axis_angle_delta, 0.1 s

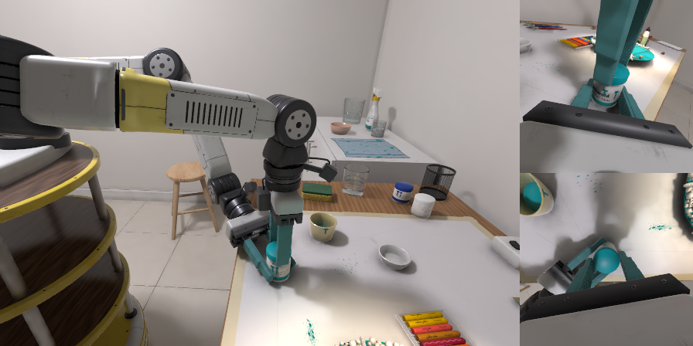R 786 -134 822, 0 0 -100, 21 -98 0, 51. L 789 -137 770, 57 -77 -29, -81 -59 -1, 47. Camera 762 -544 1178, -4 91 -42, 100 5 2

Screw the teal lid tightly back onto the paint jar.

right position: 0.0 0.0 -0.7; rotation: -0.13 -0.94 -0.32 0.1; gripper: 4.1
left position: 0.0 0.0 0.0; rotation: 0.80 0.58 -0.16 0.1; gripper: 3.7
